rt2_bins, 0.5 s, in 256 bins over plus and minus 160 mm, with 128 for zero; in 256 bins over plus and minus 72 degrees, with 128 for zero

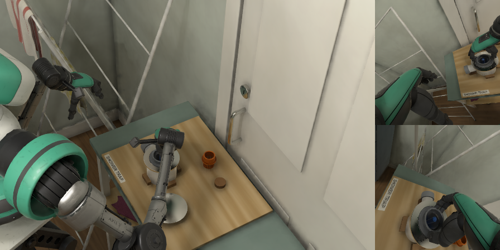R 476 -143 115, 1 0 -100, 68 73 1, 50, tips 14 14 124, 24 80 125, 6 79 125, -10 42 56, -22 41 51. L 361 57 291, 0 0 -100, -100 0 0, 96, tips 15 12 123, 21 -106 124, 4 -106 125, -13 -107 122, -28 -104 102. Base. Camera -467 -970 1621, 53 41 -74, 64 -77 3

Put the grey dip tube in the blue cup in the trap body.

0 127 128 127 129 129 34 161 129 129 128 128 128 128 128 128 128 128 129 127 128 128 128 128 128 128 128 128 128 0 128 128 128 128 128 128 128 128 128 128 128 128 128 128 128 128 128 128
